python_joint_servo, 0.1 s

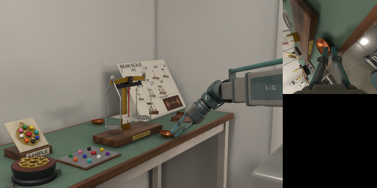R joints 45 80 91 93 46 -73 3, 636 -367 22, 61 36 -71, -61 -36 -71, 6. Torso joints 626. Base. Camera -23 765 385, 58 -80 -16, -81 -59 0
arm.servo_j([0.787, 1.393, 0.091, 0.093, 0.799, -1.270, 0.046])
arm.gripper.move(0.006)
torso.move(0.626)
base.move(0.000, 0.000, 0.000)

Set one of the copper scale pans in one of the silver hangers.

arm.servo_j([0.787, 1.398, 0.091, 0.093, 0.799, -1.273, 0.049])
arm.gripper.move(0.000)
